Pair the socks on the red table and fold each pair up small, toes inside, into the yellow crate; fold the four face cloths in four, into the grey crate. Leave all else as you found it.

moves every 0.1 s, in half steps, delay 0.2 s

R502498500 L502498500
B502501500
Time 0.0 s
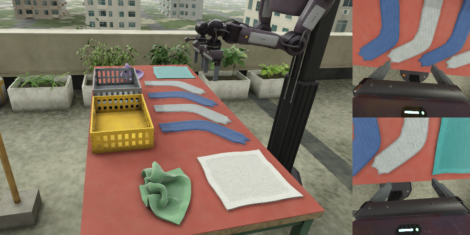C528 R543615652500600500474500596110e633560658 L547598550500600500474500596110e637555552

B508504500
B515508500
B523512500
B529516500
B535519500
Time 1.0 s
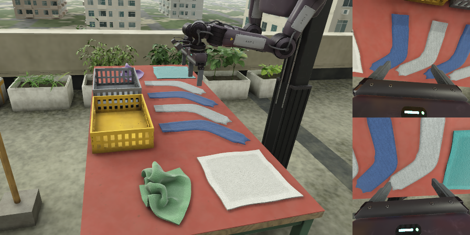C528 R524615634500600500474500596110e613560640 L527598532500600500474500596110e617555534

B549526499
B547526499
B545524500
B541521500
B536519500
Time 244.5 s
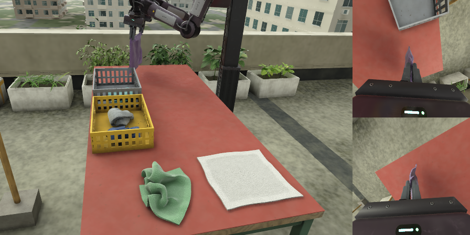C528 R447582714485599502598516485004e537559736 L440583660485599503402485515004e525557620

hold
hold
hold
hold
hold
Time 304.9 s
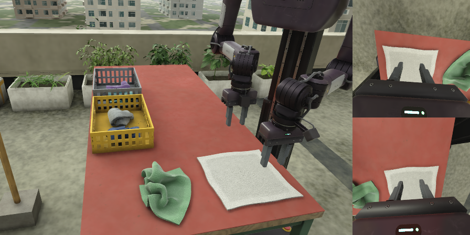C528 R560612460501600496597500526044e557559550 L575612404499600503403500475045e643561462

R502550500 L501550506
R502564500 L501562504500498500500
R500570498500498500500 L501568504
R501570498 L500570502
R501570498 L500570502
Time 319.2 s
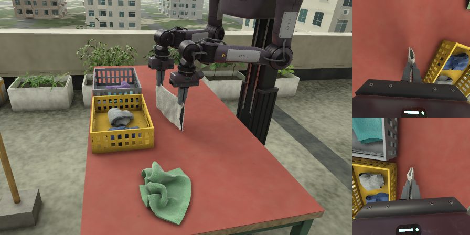C528 R488612548495600493590507544004e556561614 L512612498492600501410494456004e606561512

hold
hold
hold
hold
hold
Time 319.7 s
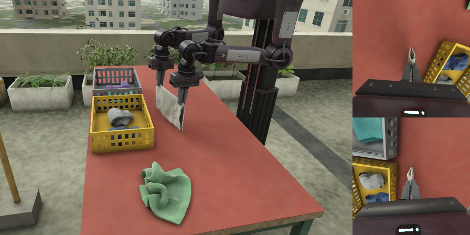C528 R488612548495600493590507544004e556561614 L512612498492600501410494456004e606561512

hold
hold
hold
hold
hold
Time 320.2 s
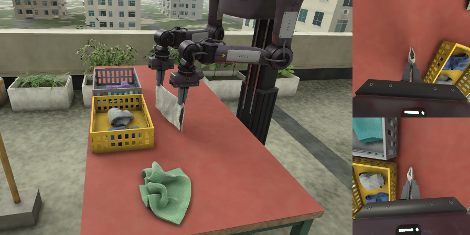C528 R488612548495600493590507544004e556561614 L512612498492600501410494456004e606561512

hold
hold
hold
R505506503 L505508503499500502500
R509514504499500504500 L509516504497500505500
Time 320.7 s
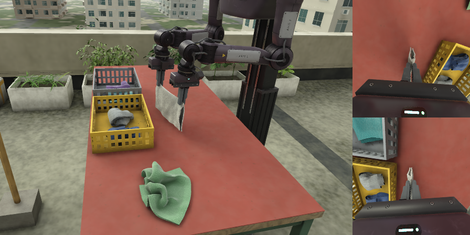C528 R488612548495600493590507544004e556561614 L512612498492600501410494456004e606561512

R516522509497500507500 L518524508497500505500
R526526515496500507500 L525526513496500507500
R530526516496500507500 L530526516496502509500
R532526515496502509500 L532524515496502509500
R532524515496502509500 L532524515496500507500
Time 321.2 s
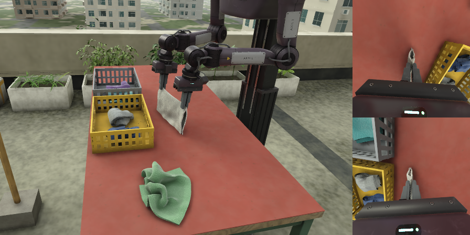C528 R491617550492599492589511544004e560560618 L516617500489599499411489456004e612560512

R531524518496500509500 L532524515496500507500
R532524515496500507500 L530524516496500509500
R532524515496500507500 L531526518496500509500
R530524516496500509500 L532526515496500509500
R530526516496500509500 L532524515496500507500
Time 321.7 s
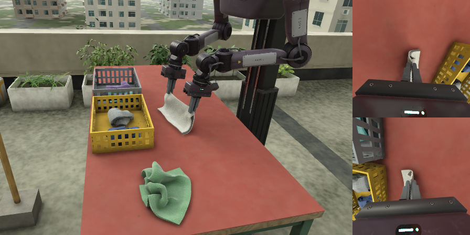C528 R501625554484598488588520543004e568558626 L525625504480598495412480457004e624558513

R533526517496500507500 L530524516496500507500e532488487
R532526515496500507500 L530526516496500509500
R530526516496500509500e511486528 L532526515496500509500
R530526516496500509500 L532526515496500509500
R531524518496500509500 L532526515494502510500
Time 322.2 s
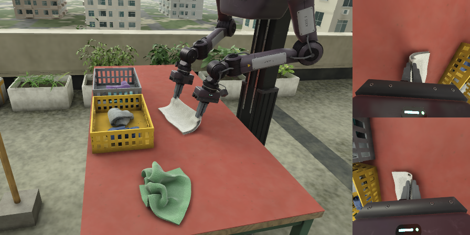C528 R509632558477596484586528542004e575554634 L534632509473596491414472457004e633554511

R532522515494500510500 L530524516494500510500
R532524515494500512500 L530522516494500510500
R530524516494500512500 L532522515494500510500
R525518513496500509500 L525518513496500509500
R519512510497500505500 L519514510497500507500
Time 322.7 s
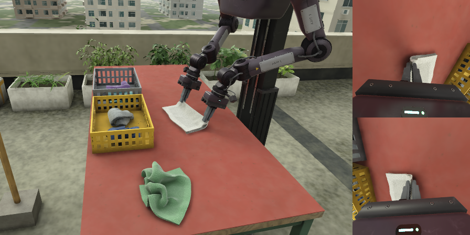C528 R517639562468593480583537541004e579550640 L542639513465593487417463459004e640550511

R510506506499500502500 L509506504
hold
hold
hold
hold
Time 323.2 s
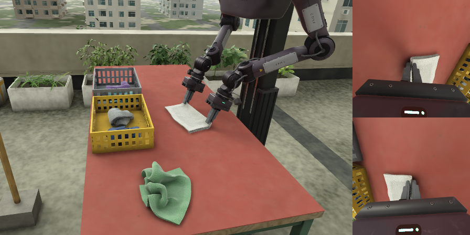C528 R521641564465591479582541540004e581549642 L545641514462591485418459460004e643549511

R500500498 L500500498
R499500496
hold
hold
hold
R501500504500500500510 L500500502500500500510
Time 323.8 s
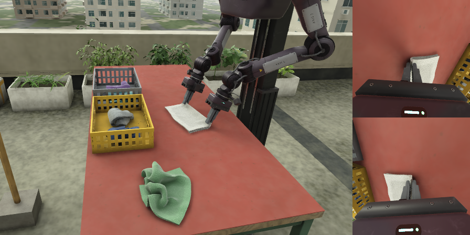C528 R520642564465591479582541540004e581549642 L545642514462591485418459460004e643549511

R504500507500500500518 L503500503500500500518
R517496512501500498500 L517496510501500496500e509496494
R531488518504500493520e506488519 L533488517504500491520
R537472518509498484500 L537472518509500484500
R535460517512496479517 L533460517512500479506
R518464508513486485500 L522464505508502482500
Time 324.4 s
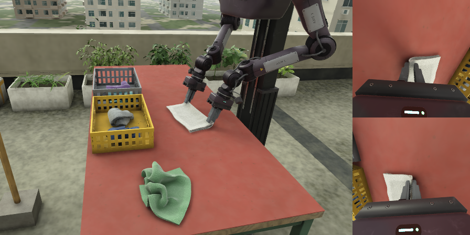C528 R524640566468593481583537541012e582547644 L549641516466593487417463459021e645548511

R503474497512476491504 L506472490501502487500
R493478487513470495500 L499474476500502490500
R489476480514470497503 L497472468500502492503
R490476476512470497500 L496468464500502492500
R490478476510470498504 L495466462500502492500
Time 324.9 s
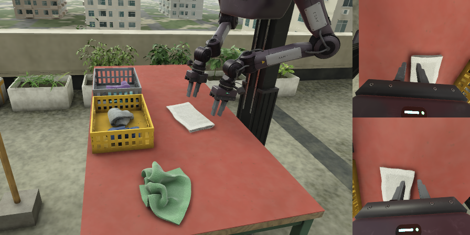C528 R528632567482597487580522555033e578548647 L553632517479597492412477458027e647546510

R492484475510468498500 L492466465501504494500
R493490477510468498500 L487468470499506496503
R490494476506468499500 L479466472500510498500
R489496472504468499505 L473466471498514499500
R490498467504470501500 L465464471498514499500
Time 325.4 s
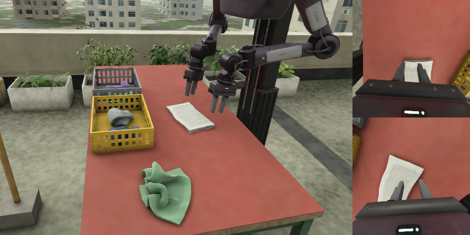C528 R525627560487599494558513581040e565553644 L551622506486599493409484461033e646547509

R490496463504468501500 L457462467498514499503
R490496463504468499500 L451462466498514499500
R490496463504468499505 L447462465498514500500
R492498465504468501500 L443466466498516500500
R495498468502468501503 L443470466498516499503
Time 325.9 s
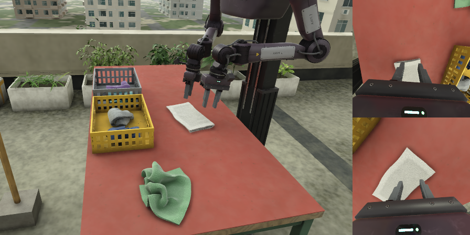C528 R522626551489599495530508595045e559556637 L540612497486599493405485474036e637552510

R498498472502468500500 L443476466498514499500
R500498475504470499500 L441480468498514500500
R505500478504470501500 L435484468497520503500
R508500480502472501500 L428488463495524505500
R508502482502474500500 L424492464495526505500
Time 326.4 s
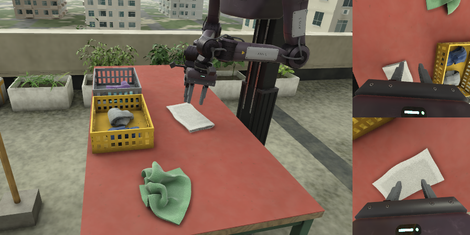C528 R520626543491599495503505600053e555559629 L525606488486599493402485487039e619559511

R507504484502474500500 L422492465497526505500
R507508486502474501500 L422492465497526507500
R507508486502476501500 L421492467496526507503
R506508488502476500500 L421494469495524505500
R506508490502478500500 L423494470495524505500
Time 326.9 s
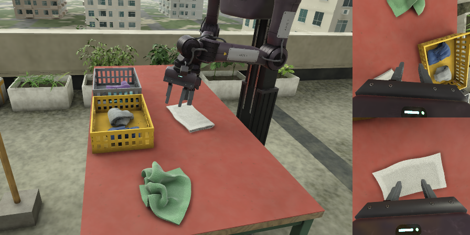C528 R521627537491600496476502597053e552560625 L504603478481598494402482511039e598561510

R503506495502482500500 L437496477497520505500
R502506500502486500500 L457496483499512504500
L480496494499506502500
L496498501
R502498501 L502498501
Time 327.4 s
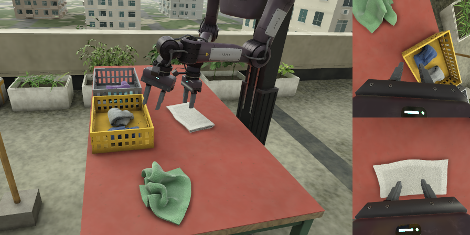C528 R522630534492600496456500590053e551560623 L483602470475597496408478533042e581557505

hold
hold
hold
R500508502
R501516504
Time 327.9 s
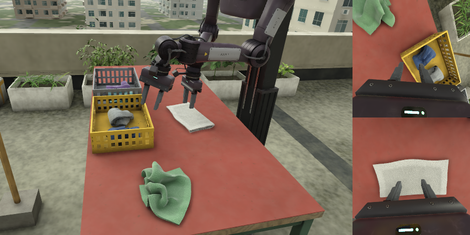C528 R522630534492600496456500590053e551560622 L482602469475597496409478534042e580557505

R501526506498502500500
R499534506
R500540508500502500500
R499536506
R499528506500502500500e489500496
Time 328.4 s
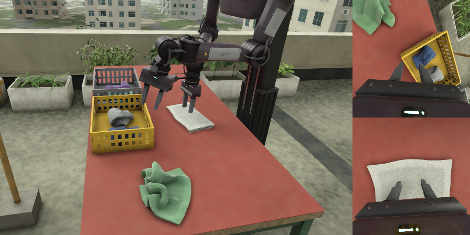C528 R522637535492600496457500590053e550560622 L482602469475597496409478534042e580557505

R501520504e489500496
R501510504e497500497
Re501500498
R502500501
hold
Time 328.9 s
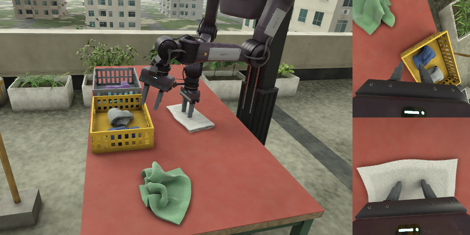C528 R522643536492600496458500591053e549560622 L482602469475597496409478534042e580557505

hold
R500502500
R500504500
R500504502
R500504502
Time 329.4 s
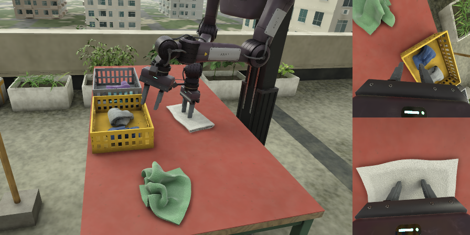C528 R522643536492600496458500591053e549560621 L482602469475597496409478534042e580557505

R500504502
R500504502
hold
R500504502
hold
R500506500
hold
R500504502
hold
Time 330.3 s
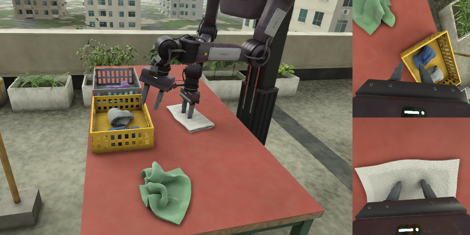C528 R522644536492600496458500591053e549560621 L482602470475597496409478534042e580557505

R500506502500500502490
R500506502500500502490
R500504502500500500490
hold
R500506502500500500503
hold
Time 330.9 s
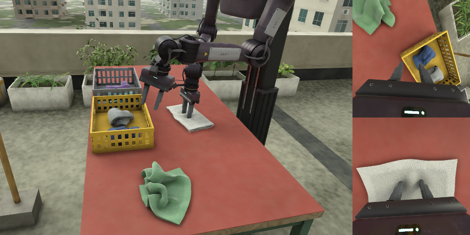C528 R521644536492600496458500591043e548560621 L482602469475597496409478534042e580557505

R501506504500500500495
hold
hold
hold
R503506503
hold
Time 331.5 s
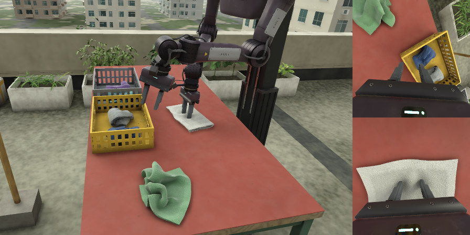C528 R521644536492600496458500591040e549560621 L482602469475597496409478534042e580557505

R503506503500500500490
R503506503500500500490
R503508503500500500504
hold
R503506503500500500496
hold
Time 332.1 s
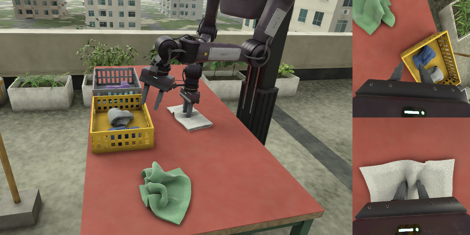C528 R521644536492600496458500591029e549560621 L482602469475597496409478534042e580557505

hold
hold
hold
hold
R503508505500500500490
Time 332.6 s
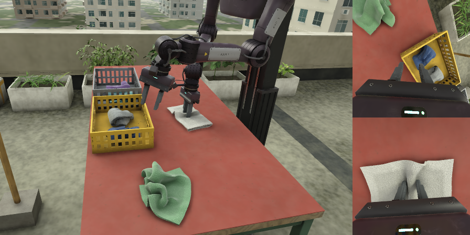C528 R522644536492600496458500591026e549560621 L482602469475597496409478534042e580557505

R503508505500500500490
R503506503500500500495
hold
hold
hold
R503508503
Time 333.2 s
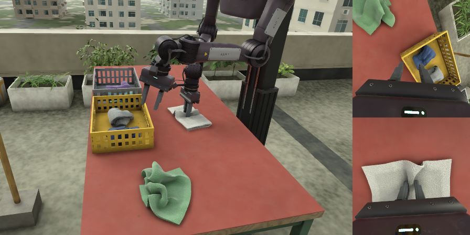C528 R522644536492600495458501591017e549560621 L482602469475597496409478534042e580557505

hold
R503506503502500500493
hold
R503508503500500500495
R505506503500500500495
hold
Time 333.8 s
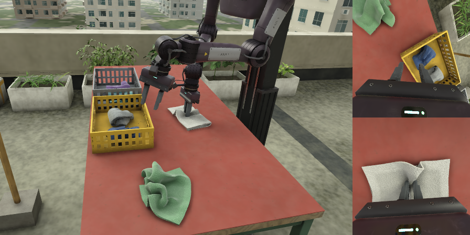C528 R522644536492600496458500591010e549560621 L482602470475597496409478534042e580557505

hold
R505508503
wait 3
R505490503
R505472505
R505448503
R503430503
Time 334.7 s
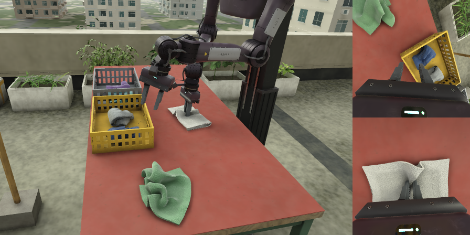C528 R522644536492600496458500591009e549560621 L482602470475597496409478534042e580557505

R497424503499500502500
R492422502499500504500
R488424501499500504500
R484426502499500504500
R478428503499500506500
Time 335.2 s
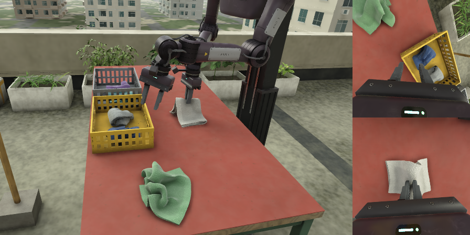C528 R521625537491599495458500591008e550559626 L482602469475597496409478534042e580557505

R473430506498500509500
R463438519496502509500
R456448533496504511500
R453458544498506511500
R452462548498504511500
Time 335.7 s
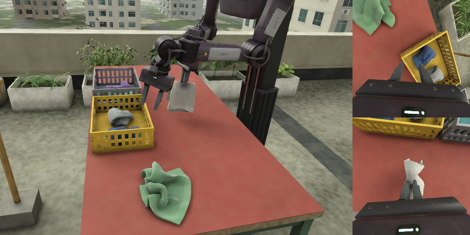C528 R514606539484599493459500591008e549559629 L482602469475597496409478534042e580557505

R450466549498504509500
R450470549498504509500
R450472549498504509500
R448474551500504508500
R448478551500504508500
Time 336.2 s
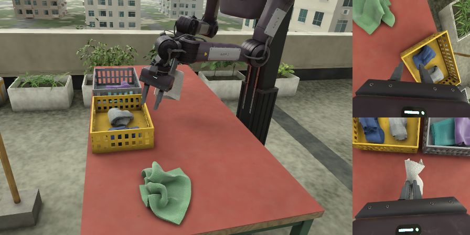C528 R500595551475597492463498593008e552556637 L482602470475597496409478534042e580557505

R446480549498504509500
R443480548497506507500
R443484548497508505500
R443486548499506504500
R443486548499506504500
